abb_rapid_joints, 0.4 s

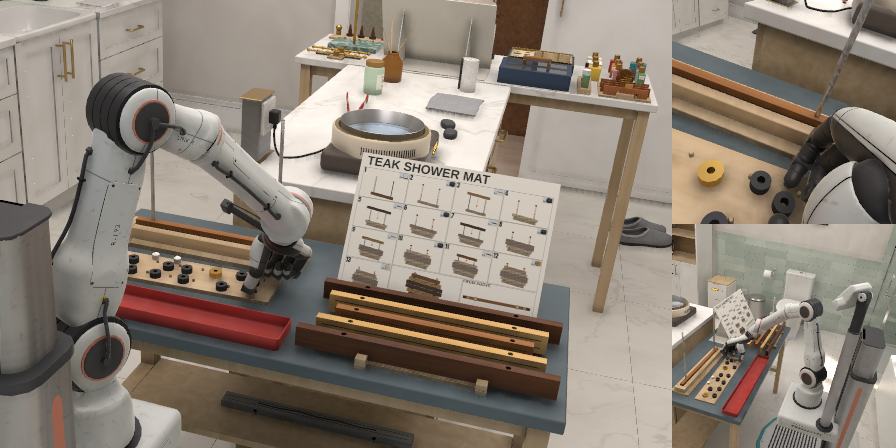R joints 26 10 122 51 41 -79, 578 -81 10, 0 34 -94, 100 1 0, 17, tips 24 40 155, 24 94 156, 9 61 106, -14 57 94, -30 56 85. Torso joints 284. Base. Camera -881 -625 856, 88 23 -41, 28 -96 7
MoveAbsJ [26.2,10.0,122.3,51.1,41.5,-79.1], vmax, fine, tool0;
g_MoveTo 16.8;
Set_thumb [24.0,39.5,154.8];
Set_index [24.1,93.9,156.5];
Set_middle [8.8,61.4,106.0];
Set_ring [-13.9,57.0,93.8];
Set_little [-30.4,55.6,84.7];
Set_torso [284.5];
Set_base [0.0,0.0,0.0];

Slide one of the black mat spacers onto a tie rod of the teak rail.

MoveAbsJ [26.3,10.2,122.5,51.6,41.2,-79.7], vmax, fine, tool0;
Set_thumb [24.1,40.1,154.8];
Set_index [24.2,92.8,156.3];
Set_middle [8.8,61.5,106.1];
Set_ring [-14.0,57.0,94.2];
Set_little [-29.8,55.6,84.7];
Set_base [-0.2,0.1,0.0];
